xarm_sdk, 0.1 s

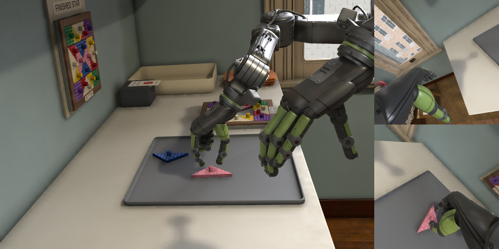R 580 -79 802, 0 0 -100, 100 -6 0, 14, tips 15 26 124, 15 67 125, 6 43 74, -10 40 66, -21 39 59. L 498 317 971, 0 0 -100, -100 0 0, 96, tips 15 12 123, 21 -106 124, 4 -106 125, -13 -107 122, -28 -104 102. Base. Camera 709 846 1223, -8 -94 -33, -99 11 -8
right.set_servo_cartesian([580.2, -78.7, 802.4, 180.0, 0.1, 86.6])
right.set_gripper_position(122)
right.move_thumb(15.4, 26.5, 124.3)
right.move_index(15.3, 67.0, 124.9)
right.move_middle(6.2, 43.4, 74.0)
right.move_ring(-10.0, 40.0, 66.3)
right.move_little(-21.2, 39.5, 59.3)
left.set_servo_cartesian([497.9, 317.0, 970.8, 179.9, -0.1, -90.0])
left.set_gripper_position(850)
left.move_thumb(15.0, 12.0, 123.1)
left.move_index(21.1, -105.6, 124.2)
left.move_middle(4.0, -106.2, 125.3)
left.move_ring(-12.6, -106.9, 121.5)
left.move_little(-28.1, -104.4, 102.2)
base.move(0.0, 0.0, 0.0)

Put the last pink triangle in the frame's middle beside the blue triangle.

right.set_servo_cartesian([579.7, -79.0, 795.3, 180.0, 0.0, 86.6])
right.set_gripper_position(71)
right.move_thumb(15.4, 31.3, 124.3)
right.move_index(15.3, 64.1, 124.9)
right.move_middle(6.6, 43.6, 74.6)
right.move_ring(-10.1, 39.9, 66.3)
right.move_little(-21.7, 39.6, 58.7)
left.set_servo_cartesian([498.2, 317.2, 970.5, 179.9, -0.1, -90.0])
